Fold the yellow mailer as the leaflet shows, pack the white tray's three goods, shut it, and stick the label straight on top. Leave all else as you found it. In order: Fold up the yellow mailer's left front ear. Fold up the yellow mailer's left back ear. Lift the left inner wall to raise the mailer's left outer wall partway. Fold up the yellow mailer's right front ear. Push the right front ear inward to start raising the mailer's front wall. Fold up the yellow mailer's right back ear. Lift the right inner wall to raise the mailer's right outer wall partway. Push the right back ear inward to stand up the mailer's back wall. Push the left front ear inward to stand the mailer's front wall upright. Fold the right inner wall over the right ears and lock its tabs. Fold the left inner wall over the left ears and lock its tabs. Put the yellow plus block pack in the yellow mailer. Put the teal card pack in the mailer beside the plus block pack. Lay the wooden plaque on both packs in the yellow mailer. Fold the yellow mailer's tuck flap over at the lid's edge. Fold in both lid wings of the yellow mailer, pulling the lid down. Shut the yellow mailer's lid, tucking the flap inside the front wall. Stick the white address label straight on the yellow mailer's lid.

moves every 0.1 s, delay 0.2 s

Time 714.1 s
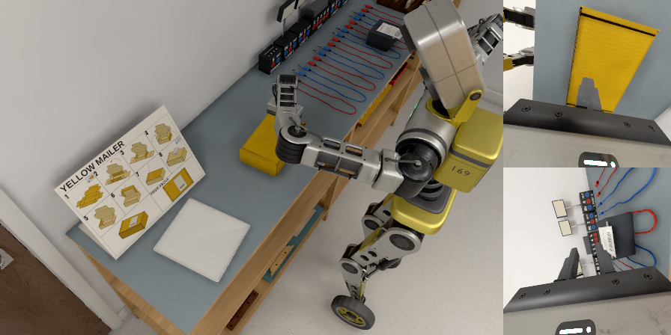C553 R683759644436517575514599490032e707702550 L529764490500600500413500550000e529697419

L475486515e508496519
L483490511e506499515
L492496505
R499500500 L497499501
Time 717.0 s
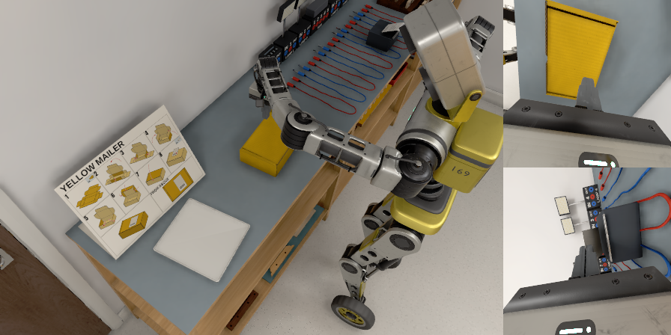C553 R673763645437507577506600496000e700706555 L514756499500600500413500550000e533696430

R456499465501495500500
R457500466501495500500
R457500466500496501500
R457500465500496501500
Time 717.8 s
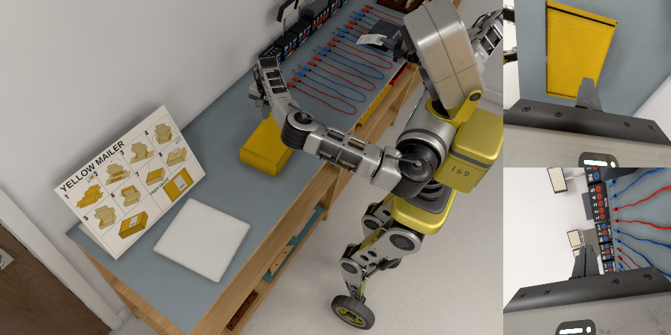C553 R637760616428504570504600498000e707698550 L514756499500600500413500550000e533696430

R457500465500496501500
R457500466501495500500
R458500466501495500500
R458500466500496501500
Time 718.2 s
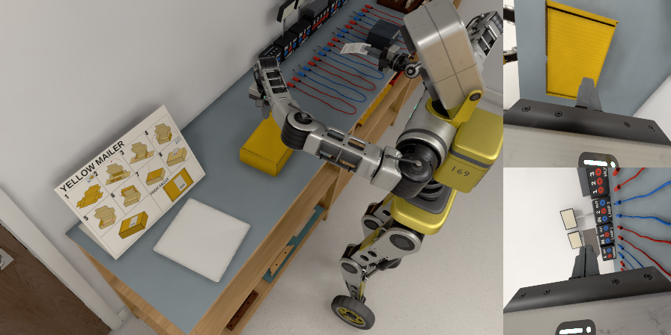C553 R618760600424503565503600498000e703702553 L514756499500600500413500550000e533696430

R457500466500496501500
R457500465500496501500
R458500465500496501500e468518513
R458500466500496501500e464518512
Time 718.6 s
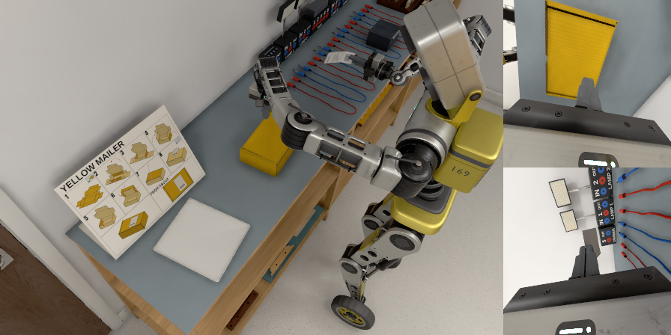C553 R599760585420502560502600499000e695709558 L514756499500600500413500550000e533696430

R457499466501497501500
R459501464500498500500
R461500463500498500500
R463500462
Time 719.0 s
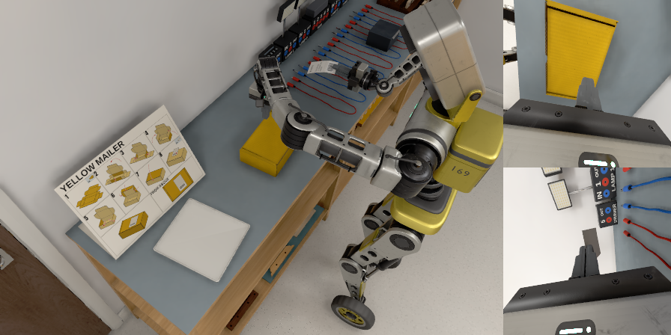C553 R580760570417501556501600499000e679718563 L514756499500600500413500550000e533696430

R464500460500500499500e453521497
R467501458499501498500e450520493
R470500457499503498500
R474500455499505497500
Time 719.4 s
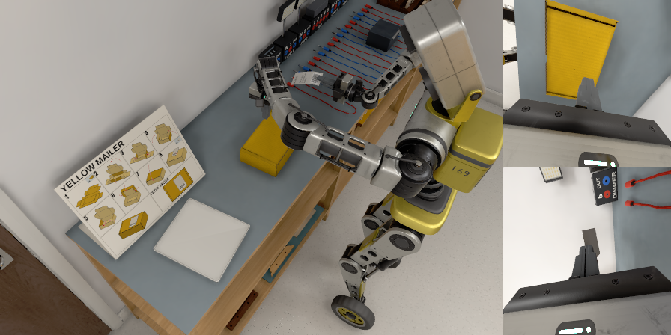C553 R565760556416501555501600499000e660728564 L514756499500600500413500550000e533696430

R477502453498506497500
R480502452498507496500e449523468
R481501452498508496500e449520463
R481502451498507496500e453519457
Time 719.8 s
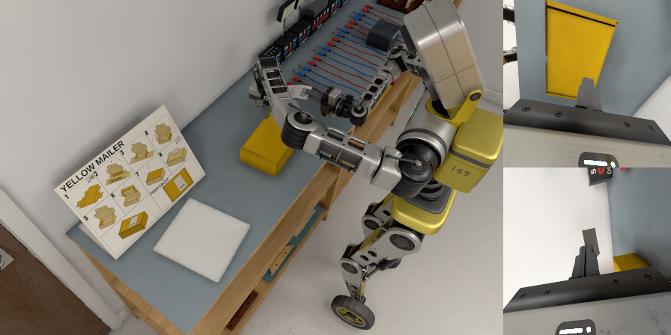C553 R552760536420505559505600498000e638739555 L514756499500600500413500550000e533696430

R481503451499506497500e462523451
R479503452499505498500e474527446
R477504454499503499500e484528445
R480504462e491521454
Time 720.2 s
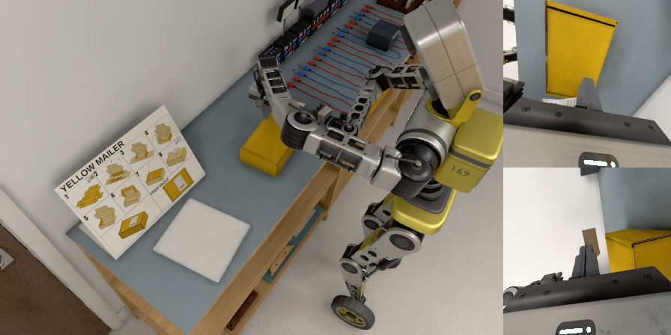C553 R543761512428512569511599494000e618748537 L514756499500600500413500550000e533696430

R485503473500500500500e493510469
R492501486
hold
R500500500500499500500
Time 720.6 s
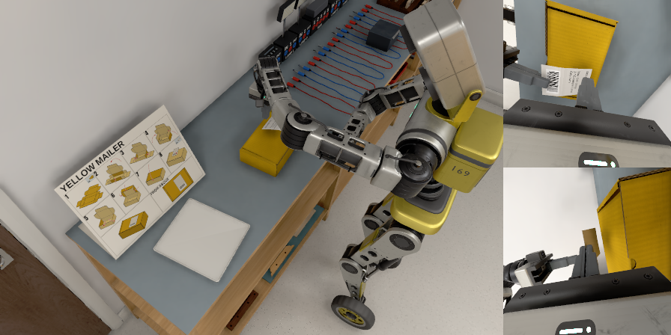C553 R534763496431513571512599493000e612757517 L514755499500600500413500550000e533696430

hold
R500502501
R499513501
R499524501500501500500 L500502501
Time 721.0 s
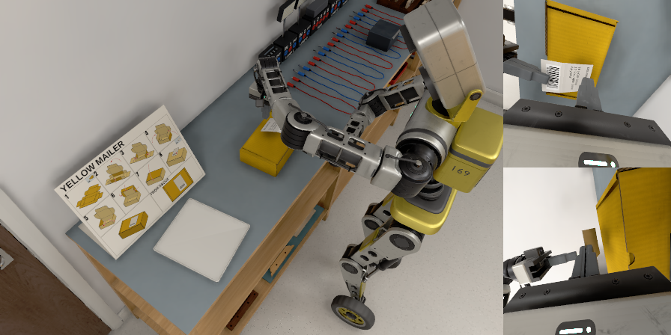C553 R534763495430513571512599493000e612757516 L514756499500600500413500550000e533696430

R500525500 L502511505
R501520500 L504522509
R500511501 L505532512
L505538512
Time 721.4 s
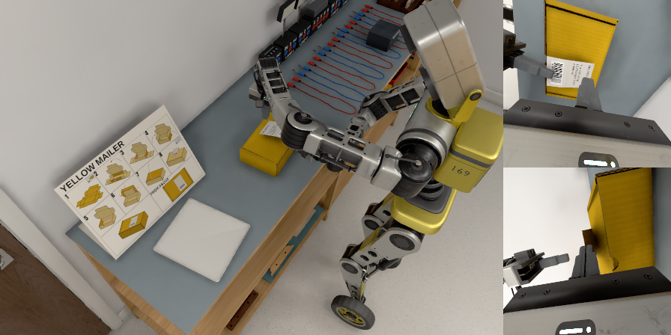C553 R534771495431513571512599493000e614759514 L514757500500600500413500550000e533697431

L504535508
L501527503e504511506
L500519501
L500513500
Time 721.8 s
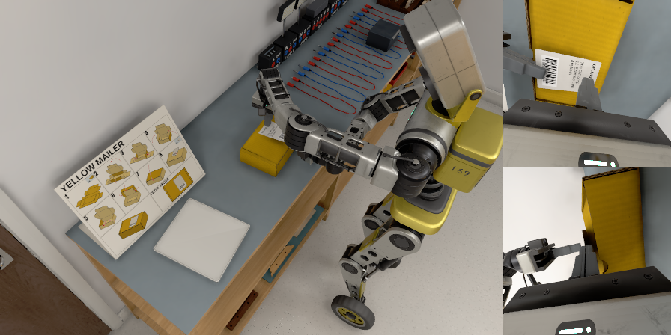C553 R534774495431513571512599493000e614760514 L516772504500600500413500550000e536705436

L500507500
R500499499500500500513 L500506500
R500498499 L500506500500501500500
R500497500
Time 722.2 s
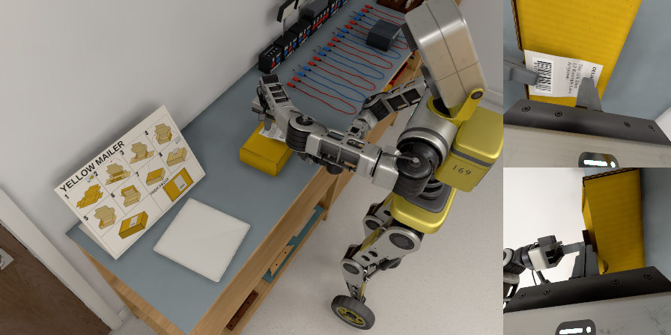C553 R534774495431513571512599493000e615759514 L516777505500600500413500550000e536707437

R500497500
R501498500
R508499495
R517498491e507511498
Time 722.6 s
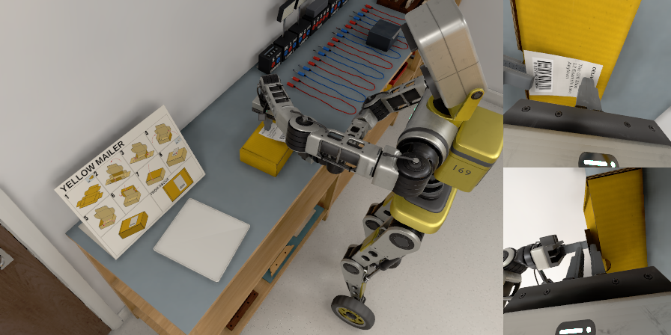C553 R534772495431513571512599493013e615759514 L516777505499600500414499550000e536707437

R523494493499500499500e515517499
R525489501499501498500e522517501 L500504500
R517484519498501497500e528514507 L500496500
R509484537498500496500e530511515 L502486499500500500528
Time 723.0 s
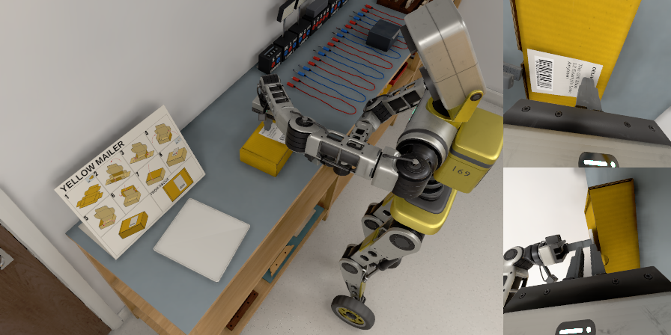C553 R541771492431514571513599493013e618763513 L516777505499600500414499550000e536708437

R505486546499500497500e525503525 L514481492
R504489548499500497532 L527485484
R505491548498500497500e509494519 L528496483e490488479
R508493548498500497500e521489533 L523506486
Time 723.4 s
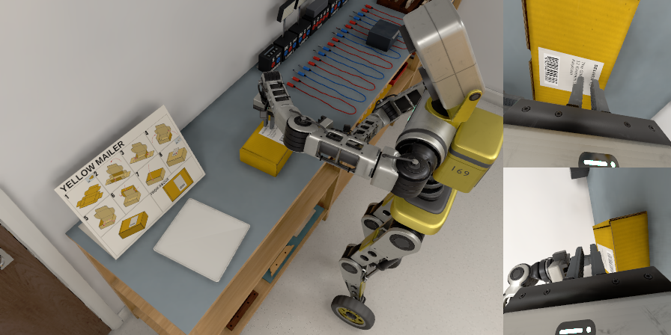C553 R546765505432520571518598490013e630767520 L519772503499600500414499550028e534704434

R512495547498500498500e525484536 L513513492
R515495547499500498500e528483534 L504515498
R516497546499500497500e530485530 L501516500
R516497544498500497500e530483527 L500514500
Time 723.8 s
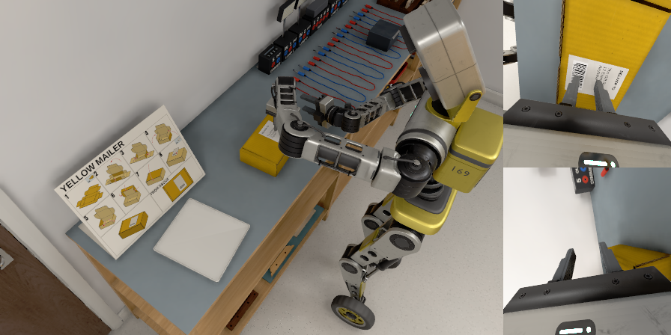C553 R550761526433525570522597487045e639762535 L528774497499600500414499550028e531702427

R514498535e524484521 L500508500
R509499524499500499500 L500506500
R504500513 L500496500
L499483498499500499532
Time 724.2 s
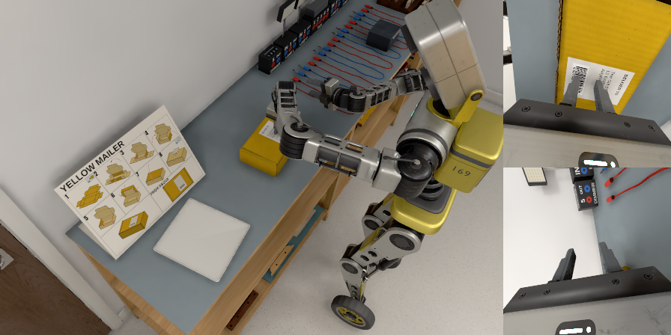C553 R557760544434529569526595485045e652755546 L528777497499600501414499550028e531704428

R500500500 L496468490500500499500
L492463479
L485471467
L481481458
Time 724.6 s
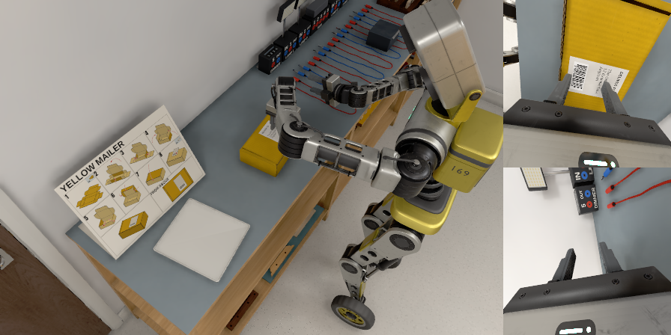C553 R558760548434530569526595484045e654754548 L528773497500600500414500550056e530700425

L480486455e493491457
L481487456e496491459
L485490465e499493467
L490494475
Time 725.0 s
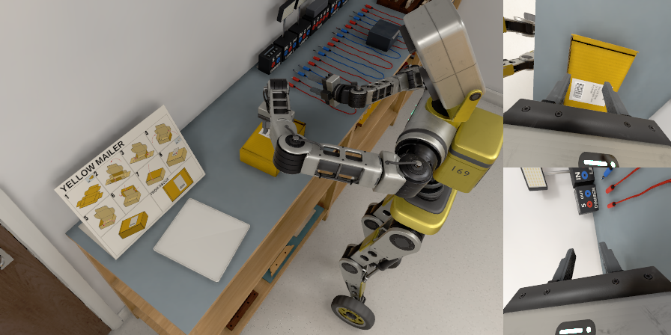C553 R558760548434530569526595484045e654754548 L521761481500600501414499550059e527695407

L495497487
hold
hold
hold
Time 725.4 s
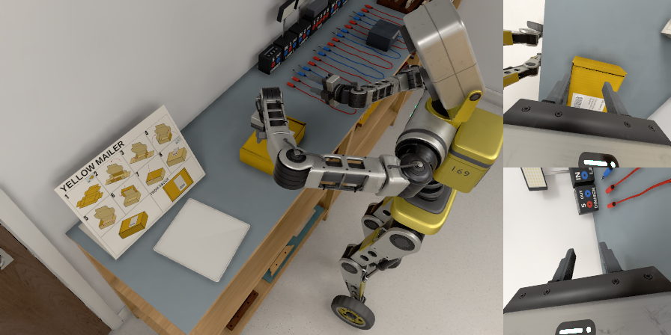C553 R558760548434529569526595484045e654754548 L515757467500600501414500550059e526693396

hold
hold
hold
hold
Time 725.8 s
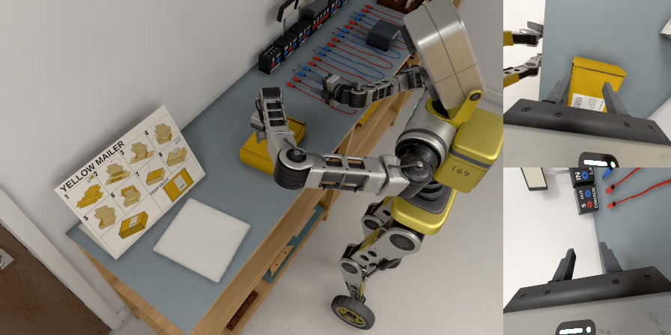C553 R558760548434529569526595484045e654754548 L515757467500600500414500550059e526693396

hold
hold
hold
hold
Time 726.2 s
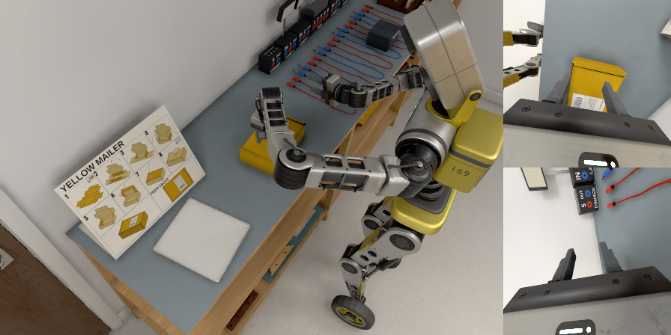C553 R558760548434529569526595484045e654754548 L515757467500600500414500550059e526693396

hold
hold
hold
hold
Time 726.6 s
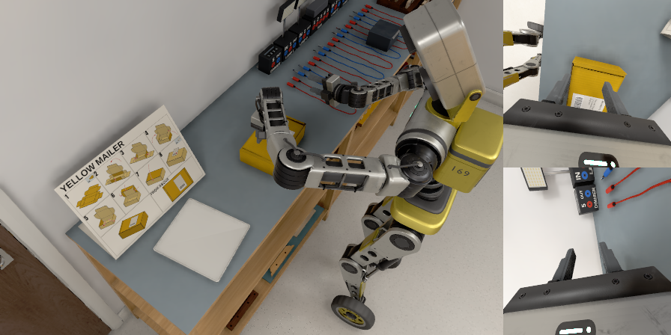C553 R558760548434529569526595484045e654754548 L515757467500600500414500550059e526693396

done
